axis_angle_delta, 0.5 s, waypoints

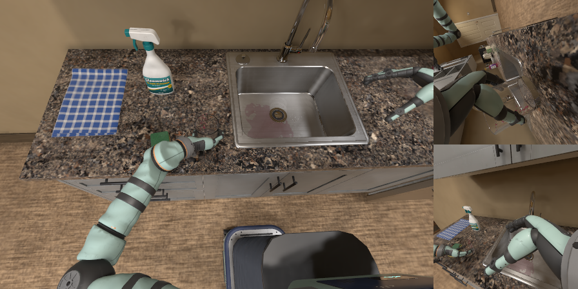R 409 -53 364, -4 79 -62, 100 3 -2, 81, tips 13 -10 103, 18 89 104, 3 90 105. L 490 294 84, 84 -14 -53, 14 99 -4, 68, tips 13 1 105, 18 -79 106, 3 -81 106. Camera 169 302 673, 42 -6 -90, -5 -100 4

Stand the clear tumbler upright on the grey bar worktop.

right position: 0.1 0.0 0.0; rotation: 0.41 -0.75 -0.52 0.1
left position: -0.4 1.5 -3.6; rotation: 0.58 -0.81 0.12 2.8; gripper: 5.4; thumb: -0.1 -2.7 -0.1; index: -0.1 1.6 0.0; middle: 0.0 0.9 -0.1
